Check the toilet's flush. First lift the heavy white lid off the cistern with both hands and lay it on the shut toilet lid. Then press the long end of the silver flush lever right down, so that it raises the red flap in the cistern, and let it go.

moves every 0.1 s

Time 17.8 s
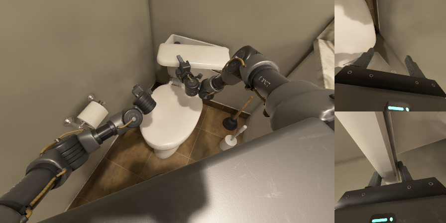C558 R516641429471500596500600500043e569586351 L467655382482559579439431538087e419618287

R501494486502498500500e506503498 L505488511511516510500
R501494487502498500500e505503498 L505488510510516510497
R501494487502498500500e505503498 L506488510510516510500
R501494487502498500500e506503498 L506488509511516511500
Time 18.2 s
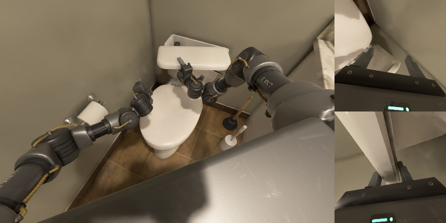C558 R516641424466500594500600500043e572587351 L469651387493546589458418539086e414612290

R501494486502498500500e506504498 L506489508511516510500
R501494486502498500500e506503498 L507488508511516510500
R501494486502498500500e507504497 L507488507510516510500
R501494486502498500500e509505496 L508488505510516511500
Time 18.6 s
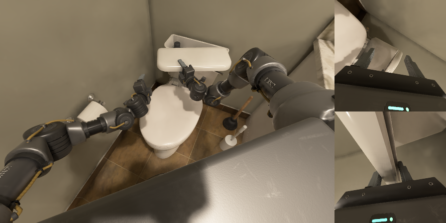C558 R517641419461500592500600499043e575587350 L472647390507533594478409534084e410607293

R501494486502497500500e509505496 L508488505511516511500
R501494486502497500500e507505497 L509488504511516510500
R501493487502497501500e508504497 L509488504511516510500
R500494486502497501500e508505496 L510488503510516510500
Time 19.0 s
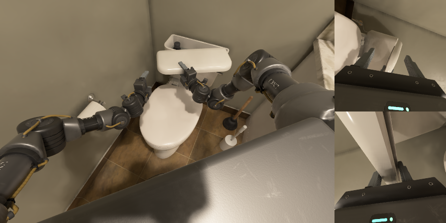C558 R517641415456500590500600500043e579588349 L475643393523522595497403523084e408602295

R500493486502497501500e509504496 L510488502511516511500
R500494486502498501500e509505495 L510488501511516510500
R500494488502498501500e509506495 L510489501510516510500
R500494491e507505496 L509489501510515510500
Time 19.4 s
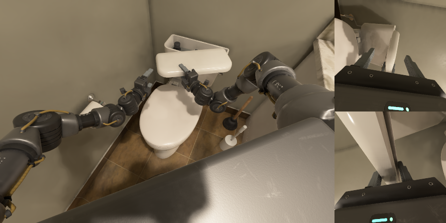C558 R518641410452500588500600500043e584589347 L479640394540514591514401509084e407598298

R500494495502499501500e505504497 L506492499507510507500
R499494497e499504499 L503496498503505503500
Re499502499
hold
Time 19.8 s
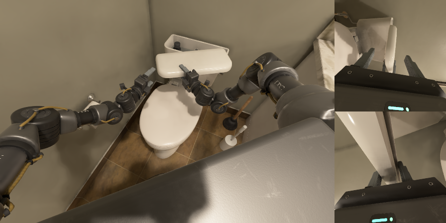C558 R518641409451501587500600499043e585589347 L481638394548512587521402501084e407596299

hold
hold
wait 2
L499497497
L499496497
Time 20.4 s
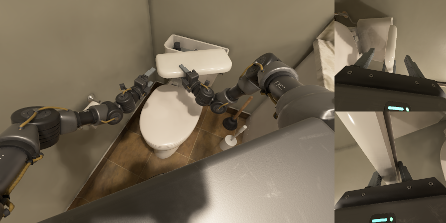C558 R518641409451501587500600499043e585589347 L481638394548512587521402502084e407596299

hold
hold
hold
L503499506501499500495
L507500515500498500492
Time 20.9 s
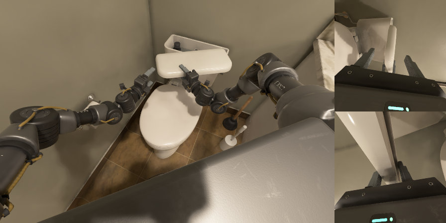C558 R518641409451501587500600499043e585589347 L481638395547511587521402501081e408596299

L511500521500498500500
L512500521500498500497
L511500521501498500500
L511500521500497500497
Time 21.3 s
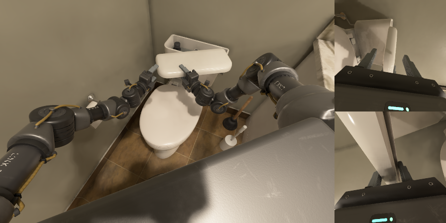C558 R518641409451501587500600499043e585589347 L485639403545511588521402502073e419598301

L510500521
L510500520500498500500
L507499515501498500500
L505499509
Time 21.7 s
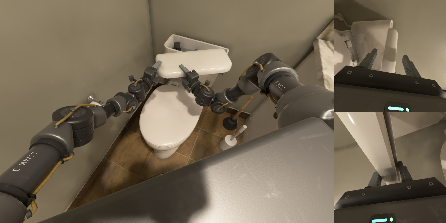C558 R518641409451501587500600499043e585589347 L489640412543511590521402502070e432600302

R499494498 L502498503500499500500
hold
hold
L499498499500499500460
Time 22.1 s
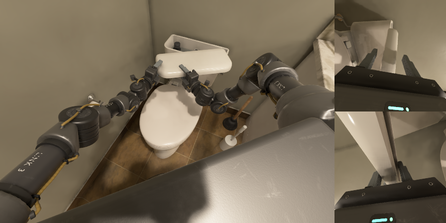C558 R518641409451501587500600499043e585589347 L490640413542512590521402503070e435600302

L499498499500500500460
L500498499501500500460
L499498498501500500460
L500498498500500500460
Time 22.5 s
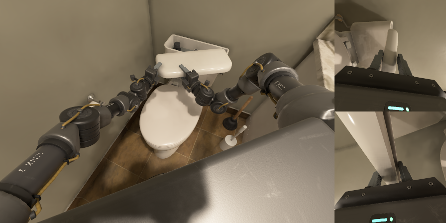C558 R518641409451501587500600499043e585589347 L490640413542511590521402503040e435600302

L500497498500500500490
L500498498500500500490
L500498498500500500490
hold
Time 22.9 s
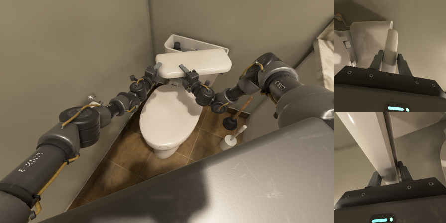C558 R518641409451501587500600499043e585589347 L489640413542511590519402503039e435600302

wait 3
R499496499503501500540 L500496499
R500497497503501500540e502508496 L501494499
R509498488502500500540e515510491 L501493499
R521500479501498498540e532508485
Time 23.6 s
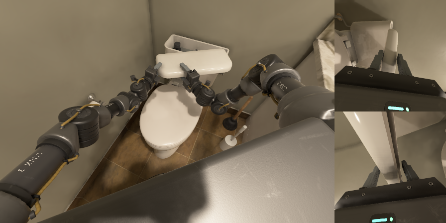C558 R520640407451500587500600500069e588590346 L490639413542511590519402504039e435600302

R537503481498494493540e553494480
R547502489497489489530e565477477 L500494500
R553500497495486486500e568468473
R554500499494485486500e562466471
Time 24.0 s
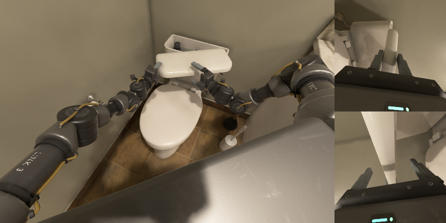C558 R537640404440511580514599497106e609584338 L490639413542512590520402504039e434600302

R556500502493485485500e555466469
R556501501493484485500e545469471 L500496499501500501500
R556501501493484485500e535471475
R556500501494485485500e526474480
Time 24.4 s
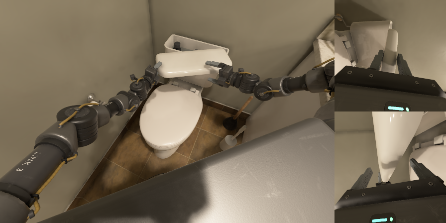C558 R558640405430530565534594493106e627572327 L490639413542511590520402503039e434600302

R556500502494485485500
R556499502494485485500
R554498504493485485500
R549497507494485485500
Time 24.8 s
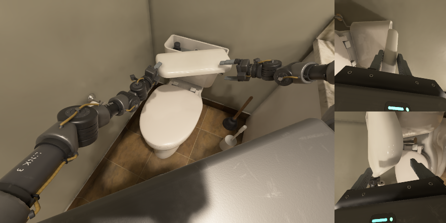C558 R579641406426548547552585495106e632565322 L490639413542511590520402503039e434600302

R540494515495485485500
R529491522496485485500e479493525
R518485531496484485500
R508483535496484486500
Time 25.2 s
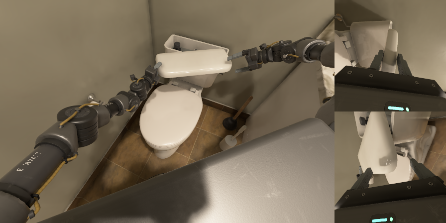C558 R590637415429564529567574502106e626561331 L490639413542511590520402503039e434600302

R501481536498486488500
R497484531499489490500
R497490518500494493500
R497496507
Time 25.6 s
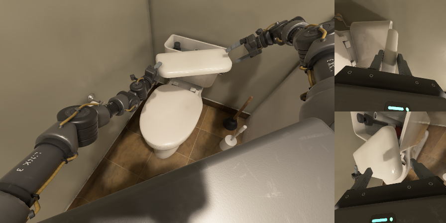C558 R590632425434572519575566510106e607563345 L490639413542511590520402503039e434600302

hold
hold
hold
hold
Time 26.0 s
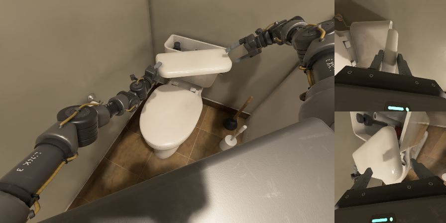C558 R589632426434573519575565510106e606563345 L490639413542511590520402503039e434600302

R499498499
R499497498
hold
hold
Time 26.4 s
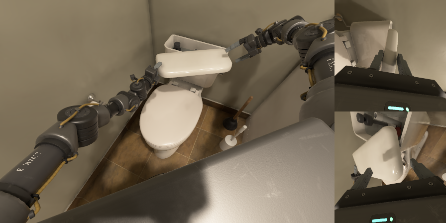C558 R589632425434573520575565510106e607562345 L490639413542511590520402503039e434600302

R500498499
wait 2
R494505501500499500500
R488511503
R483517504
R483516504
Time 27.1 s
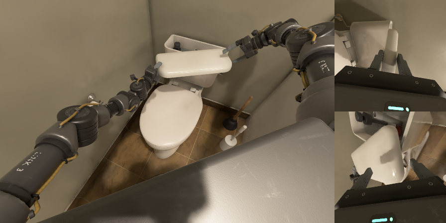C558 R586636427434573519575565510106e603567346 L490639413542511590520402503039e434600302

R486513502
R490509501
R495504501
R498501500
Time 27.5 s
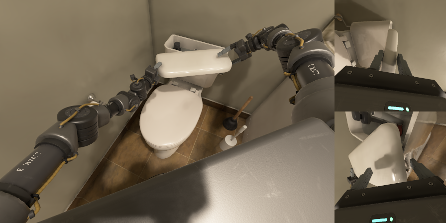C558 R581641428434573519575565510106e599571348 L490639413542511590520402503039e434600302

hold
R500498499501500500460
R500498499501500500460
R500498499500500500460
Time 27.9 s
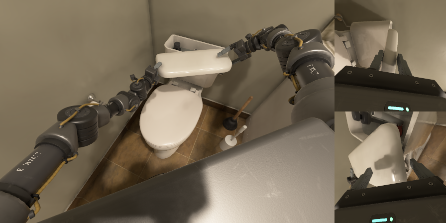C558 R581641428434573519575565511099e599571348 L490639413542511590520402503039e434600302

R500498499500500500460
R500498498500500500460
R498497498501499500460
R498497498501499499490
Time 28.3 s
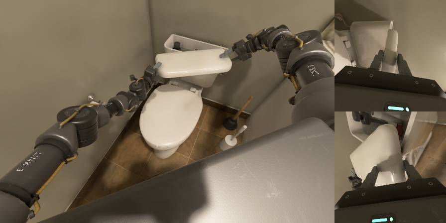C558 R582641427433571519574567510069e599572347 L489639413542511590519402503039e434600301

R498497499501499498490
R498497499501499497490 L502494499
R498497500
hold
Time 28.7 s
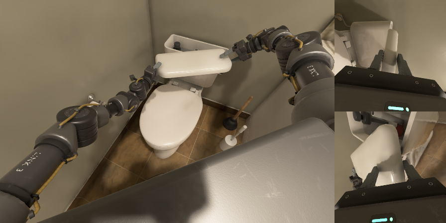C558 R582641427432571519573568509068e599572347 L489639413542511590519402503039e434600302

hold
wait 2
R494490500502499497500 L506488499502500502500
R490483499503499497500 L509480499503500502500
R488474495504498497500 L508472494
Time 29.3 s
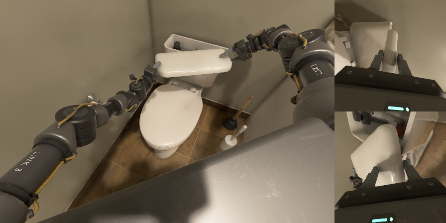C558 R581640426432571519573568508068e601569346 L488638413541511591519402503039e432599301

R485469488 L507468484503501502500
R479475474505496497500 L501475468503502502500
R474485462e538468477 L496485456503502502500e456490497
R471494454e540481472 L493494448502502501500
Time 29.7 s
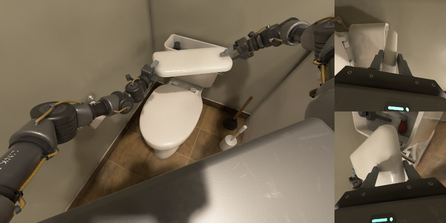C558 R578634419433571520574567510069e614556340 L485632404538510592520402503039e417595302

R470494452503495498500e535490473 L493495446502502501500
R470494451e530492474 L492496446
R469495451503495499500 L492497447503503501500
R469501451502495499500 L491502449503503501500
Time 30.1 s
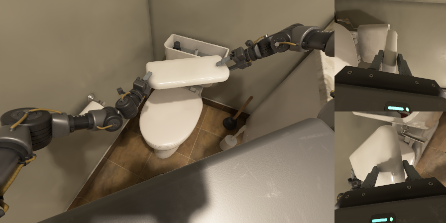C558 R570635402433572520574566511069e627554329 L477633384536510593519402503039e401596296

R469508452 L491509451
R469517455 L491519455502503502500
R470525459 L492527461e491520481
R472532465 L494536469502504502500
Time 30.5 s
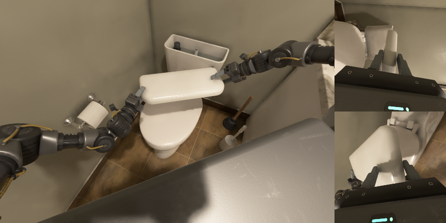C558 R562643386433572519574566512069e632557324 L470641368535510593519402504039e393603287

R474538470502497500500 L495542475502505502500e500529476
R475540474 L495546480502505502500
R475541475502497500500 L495547481502505502500
R474540476502497499500 L495547482
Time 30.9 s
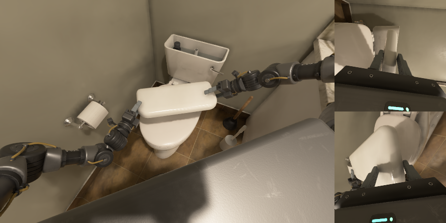C558 R556661377433572520574566511068e629565326 L464659360538509592518402502039e393614277

R475540476502498499500 L496546482501504503500
R476538478 L497543484501504504500
R477536480502498500500 L498541485501504504500
R479531485 L500536488e520517490
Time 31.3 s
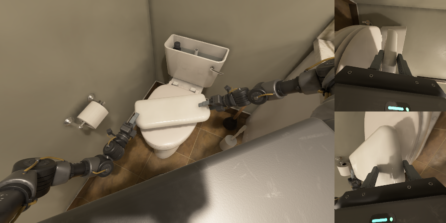C558 R551679369434572522575566510068e624576329 L458677354540509591518402501038e398624269

R481525489 L502531491
R483518493501497500500 L504523495501503504500
R484514495 L505519497
R485509496 L506514498
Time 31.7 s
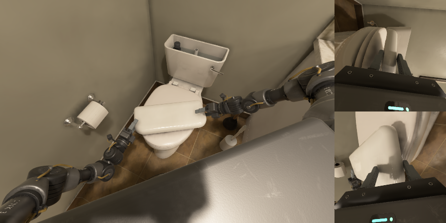C558 R549690366434572521575566509068e618584330 L456688352540509591518402502038e405630264

R486506497 L508512498
R487504498 L508509498501502503500
R488502499 L508507498
R490501499501497500500 L507506499500502503500
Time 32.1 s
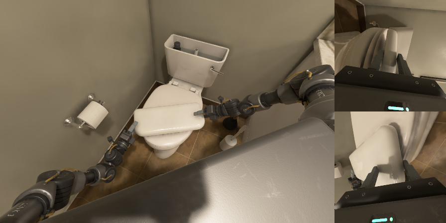C558 R548695366434572521575566509068e616588330 L455693351540509591518402502038e410633262

R493500499500497500500 L507505499499503503500
R493499499 L507503500
R493499499500498499500
R493498499
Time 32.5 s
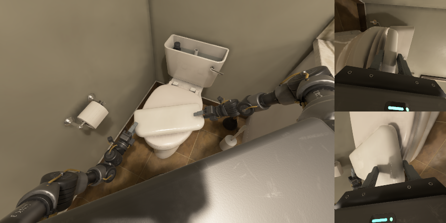C558 R548696366433572519574566510067e615589331 L455695351542509590518402502039e412634262

R493497499500499499490
hold
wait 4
R496498499501499499530 L503500499499500503530
R500496499 L500500497
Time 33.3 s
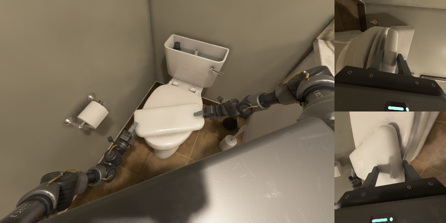C558 R548696366433572519574566510066e615589331 L455695351542509590517402502043e412634262

R507488497 L495499488
R514477498501500497522 L488499477499500503514
R521467504503503495500 L485495471
R522462514506507494482e525467491 L486490471500500501508
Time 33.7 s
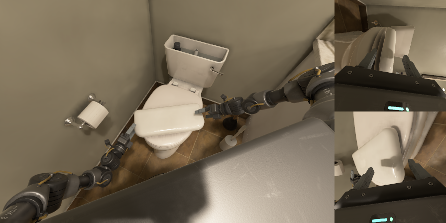C558 R552689366435573521575565511090e621583330 L452693345542511590520402502072e403632260

R521459524509510493500e523466491 L487486471
R517460530511512492488 L488483473500500500505e467488487
R516461533512513491500 L489483477
R516461534512513491489 L491484482
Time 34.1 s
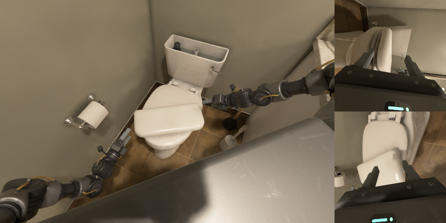C558 R559674377447575540583555507065e628572326 L447687335541512590521402503085e390628256

R517464533512513491500 L495490489
R517465534512514491488
R517469533512514491500
R517470533512514490488
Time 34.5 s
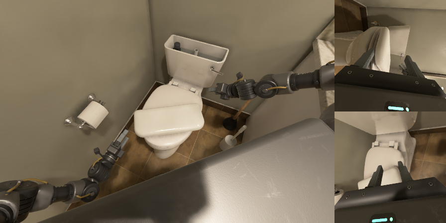C558 R566660389465572560590544499042e631567324 L445685332542511590521402503085e387626255

R517474532512513490500
R517476533512513491489
R517480532512513491500
R517481532512514491489
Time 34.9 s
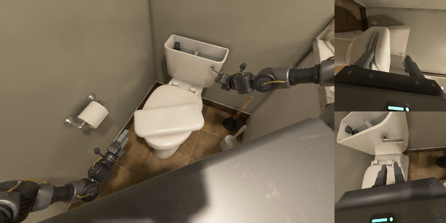C558 R572651402485565575593534489020e630566326 L445685332542511590521402503085e387626255

R517482532512514490500
R517485532512513491493e484503516
R516493535511512492500
R514502537509510493500
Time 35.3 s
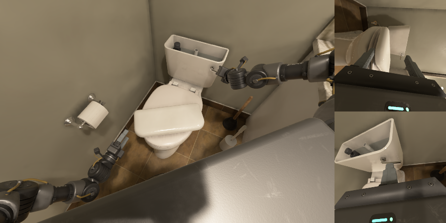C558 R579646414506553585594525478000e624567332 L445685332542511590521402503085e387626255

R510511532
R506514523502503498500
R503510512
hold
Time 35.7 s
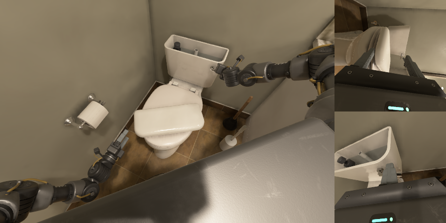C558 R582650424513549586594523473000e617572336 L445685332542511590521402503085e387626255

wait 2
R500500500
hold
L501501501
L501502501
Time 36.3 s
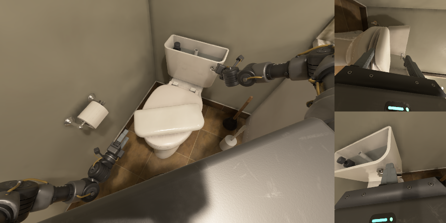C558 R582650424513549586594523473000e617572337 L446685333542511590521402503085e387626255

hold
hold
hold
R500506500
R500513500
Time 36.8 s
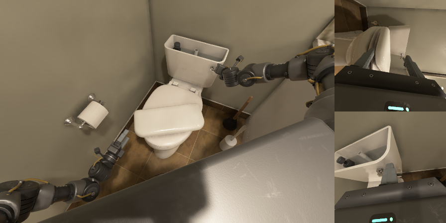C558 R582651424513549586594523473000e617572337 L446685333542511590521402503085e388626255

R500518500
R500518500
R499516500
R500517499
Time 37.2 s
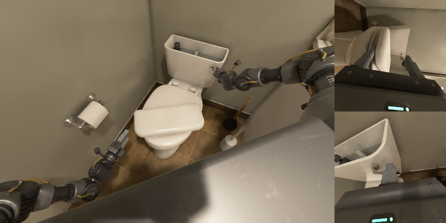C558 R582657425513549586594523473000e614576338 L446685333542511590521402503085e388626255

R500519499
R500520499
R501518498
R500516498
